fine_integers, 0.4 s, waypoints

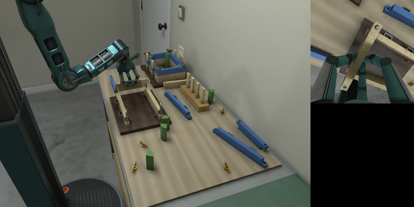R 417 172 117, 22 0 -97, -3 -100 -1, 12, tips 0 -24 152, 8 4 148, -9 5 148. Base. Camera 216 -878 709, 25 79 -56, 95 -31 -2
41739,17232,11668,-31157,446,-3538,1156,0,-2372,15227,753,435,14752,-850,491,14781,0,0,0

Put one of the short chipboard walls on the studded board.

41690,17335,8504,-31104,448,-3563,0,0,1220,12934,447,-1369,14056,-352,-1408,13872,0,0,8
